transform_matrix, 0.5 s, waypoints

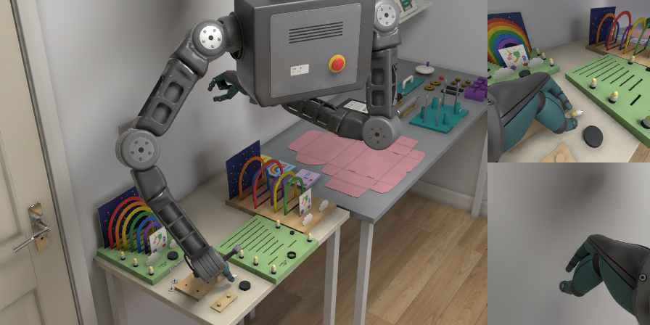R 377 132 403, 51 60 -61, 62 24 75, 11, tips 15 29 124, 15 65 126, 6 44 74, -10 40 66. L -77 257 30, 9 -49 -86, -98 -19 0, 10, tips 15 -30 124, 16 -64 126, 6 -44 74, -10 -40 66. Base. Camera -1454 685 1244, 82 -29 -50, -35 -94 -3
right matrix: -0.600 0.615 0.512 0.377 0.761 0.239 0.604 0.132 0.249 0.751 -0.611 0.403; gripper: 0.011; thumb: 0.015 0.029 0.124; index: 0.015 0.065 0.126; middle: 0.006 0.044 0.074; ring: -0.010 0.040 0.066
left matrix: 0.164 -0.982 0.092 -0.077 -0.849 -0.188 -0.495 0.257 0.503 0.003 -0.864 0.030; gripper: 0.010; thumb: 0.015 -0.030 0.124; index: 0.016 -0.064 0.126; middle: 0.006 -0.044 0.074; ring: -0.010 -0.040 0.066
base: 0.000 0.000 0.000

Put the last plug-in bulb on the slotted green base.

right matrix: -0.600 0.615 0.512 0.377 0.761 0.240 0.603 0.131 0.248 0.751 -0.612 0.403; ring: -0.010 0.041 0.065
left matrix: 0.128 -0.989 0.069 -0.067 -0.859 -0.145 -0.491 0.238 0.496 0.004 -0.868 0.013; gripper: 0.009; middle: 0.006 -0.043 0.074; ring: -0.010 -0.040 0.065
